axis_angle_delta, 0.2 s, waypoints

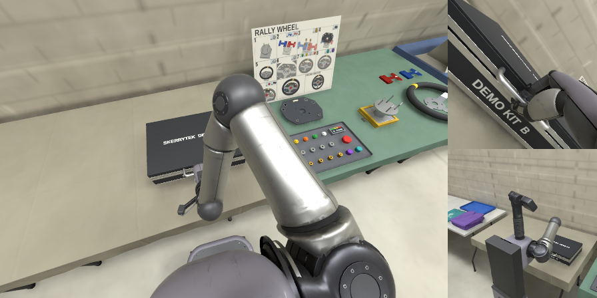R 404 4 77, 42 1 -91, 91 0 42, 0, tips 14 36 103, 18 45 106, 6 39 103, -10 42 102. Base. Head -14 57. Camera 121 -18 664, 52 -13 -84, -25 -97 0

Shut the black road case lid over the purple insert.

position: -0.4 0.1 -0.1; rotation: -0.56 0.61 0.57 0.3; thumb: 0.0 -0.2 0.0; index: 0.0 0.3 0.0; middle: 0.1 0.3 0.0; ring: 0.0 0.3 0.0
base: 0.0 0.0 0.0
